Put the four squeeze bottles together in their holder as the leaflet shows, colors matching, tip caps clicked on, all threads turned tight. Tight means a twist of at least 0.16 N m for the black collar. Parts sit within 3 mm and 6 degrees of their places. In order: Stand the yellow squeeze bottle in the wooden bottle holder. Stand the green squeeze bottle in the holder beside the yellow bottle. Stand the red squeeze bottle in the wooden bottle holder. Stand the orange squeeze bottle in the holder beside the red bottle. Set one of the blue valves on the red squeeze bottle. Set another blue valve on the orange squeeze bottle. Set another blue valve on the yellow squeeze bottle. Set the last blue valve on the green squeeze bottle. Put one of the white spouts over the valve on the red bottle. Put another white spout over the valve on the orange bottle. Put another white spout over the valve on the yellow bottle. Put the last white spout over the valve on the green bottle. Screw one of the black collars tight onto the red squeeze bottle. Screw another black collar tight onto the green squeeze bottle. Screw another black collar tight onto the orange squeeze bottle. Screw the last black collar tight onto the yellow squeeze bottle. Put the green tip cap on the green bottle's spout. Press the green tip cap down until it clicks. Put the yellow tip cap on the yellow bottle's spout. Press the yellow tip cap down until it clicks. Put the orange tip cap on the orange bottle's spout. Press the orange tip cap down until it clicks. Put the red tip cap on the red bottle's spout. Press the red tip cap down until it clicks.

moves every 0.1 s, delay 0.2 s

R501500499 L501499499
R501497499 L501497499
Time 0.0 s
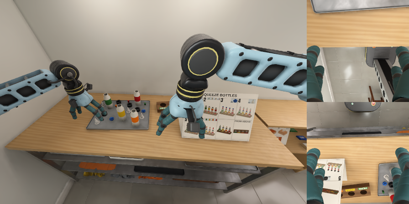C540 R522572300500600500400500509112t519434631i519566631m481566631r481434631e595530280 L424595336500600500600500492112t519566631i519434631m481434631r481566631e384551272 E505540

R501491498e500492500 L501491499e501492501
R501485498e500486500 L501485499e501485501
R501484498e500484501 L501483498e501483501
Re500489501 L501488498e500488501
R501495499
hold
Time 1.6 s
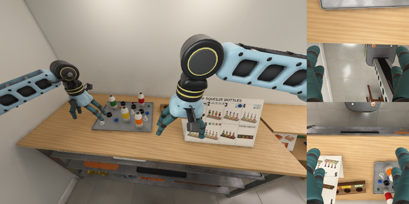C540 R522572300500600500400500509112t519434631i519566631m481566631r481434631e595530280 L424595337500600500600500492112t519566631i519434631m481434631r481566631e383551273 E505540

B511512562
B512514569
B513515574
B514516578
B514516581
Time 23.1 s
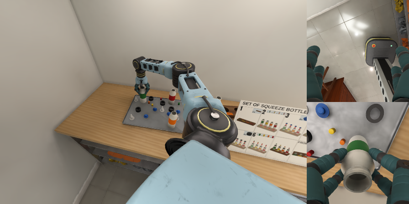C545 R483621403500600501400500493031t519477631i519524631m481523631r481476631e540558348 L370593219500600500558500581112t519566631i519434631m481434631r481566631e404549151 E446544

R559492469m500485495
R562497474
R564499478
R566500483e548503471
R567500487e544506469 Le499501501
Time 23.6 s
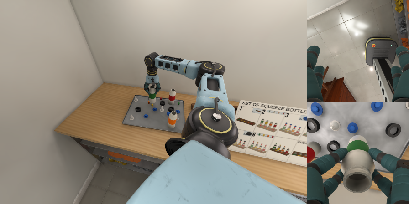C545 R505616392500600501400500493030t519478630i519523631m481523631r481476631e566557340 L370593219500600500558500581112t519566631i519434631m481434631r481566631e403549151 E446544

R568500490
R568500493
R568500494
R567500496
R567499496e522503472
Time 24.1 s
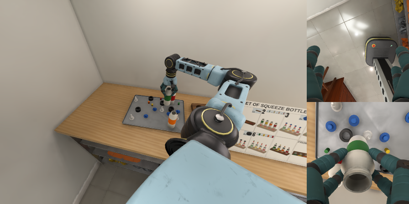C545 R533616387499600501400499493030t519478630i519523631m481523631r481476631e583559326 L370593219500600500558500581112t519566631i519434631m481434631r481566631e403550151 E446544

R567499497e518505475
R567499497
R567500497
R567500497
R567500497
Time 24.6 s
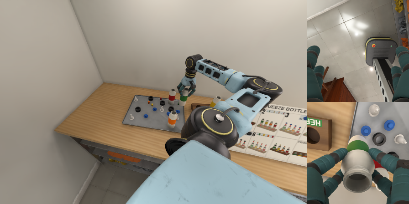C545 R562616386499600500400499493030t519478630i519523631m481523631r481476631e592561314 L369593219500600500558500581112t519566631i519434631m481434631r481566631e403550151 E446544

R564502497
R558505497e504503492
R541511498
R523515498
R509512499500500499500
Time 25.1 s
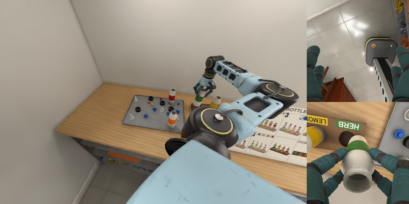C545 R588617385499600500400499493030t519478630i519523631m481523631r481476631e594561309 L369593219500600500558500581112t519566631i519434631m481434631r481566631e403549152 E446544

hold
hold
hold
hold
hold
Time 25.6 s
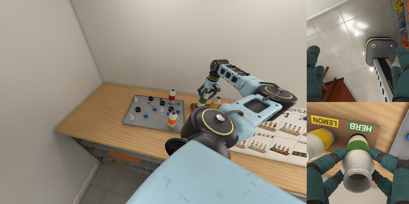C545 R592621385500600500400500493030t519478630i519523631m481523631r481476631e594562309 L369593219500600500558500581112t519566631i519434631m481434631r481566631e403550151 E446544

R500504498
R500509498
R500513498
R500513499
R500515499
R500517499
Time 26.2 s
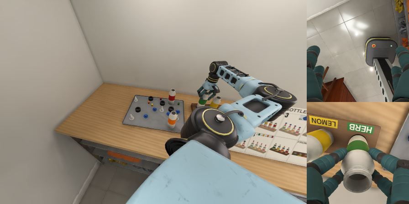C545 R592624385500600500400500493030t519478630i519523631m481523631r481476631e594563309 L369593219500600500558500581112t519566631i519434631m481434631r481566631e403550151 E446544

R501516499
R501514499
hold
R500504498
hold
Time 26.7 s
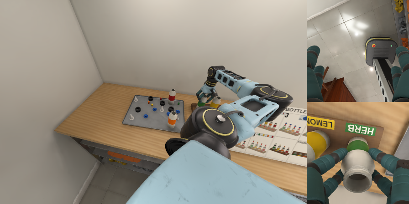C545 R592631385500600500400500493030t519478630i519523631m481523631r481476631e593564310 L369593219500600500558500581112t519566631i519434631m481434631r481566631e403550151 E446544

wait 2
R501500499
Rt500504499i500492498m500493498r500508498
Rt500500501i500501500m500501500r500499500
Rt500498500i500502500m500502500r500498500
Rt500496500i500504500m500504500r500496500
R500496499t500491500i500508500m500509500r500492500
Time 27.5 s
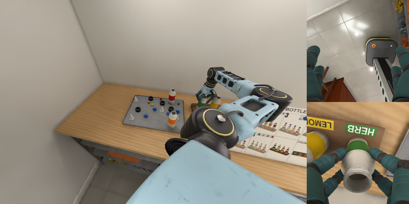C545 R592631385500600500400500493033t519476631i519525631m481524631r481475631e594564310 L369593219500600500558500581112t519566631i519434631m481434631r481566631e403550152 E446544

R500488499t499490500i500509500m500510500r500490500
R498475500t499493500i500507500r500493500
R493462502i500503500m500503500r500497500
R482457506
R466461512e493494515
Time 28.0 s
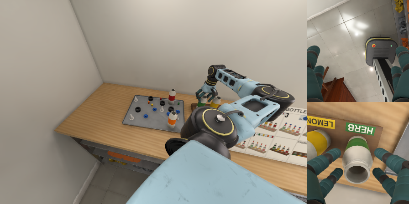C545 R591625385500600500400500493051t519466631i519534631m481534631r481466631e594562309 L369593219500600500558500581112t519566631i519434631m481434631r481566631e403550151 E446544

R453471518e488497522
R444481522
R441487524
R440492523
R440494523
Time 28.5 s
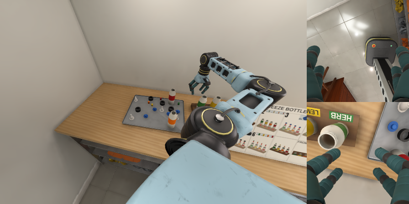C545 R573613393500600500400500493052t518466631i519534631m481534631r481466631e589560318 L369593219500600500558500581112t519566631i519434631m481434631r481566631e403550151 E446544

R440494522
R441496522
R444499521
R455505516
R472511510
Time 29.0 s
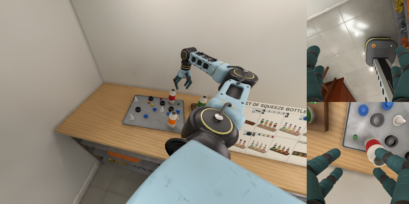C545 R547611403500600499400500493052t518466631i519534631m481534631r481466631e576558333 L369593219500600500558500581112t519566631i519434631m481434631r481566631e403550151 E446544

R487512504
R497508500
hold
hold
hold
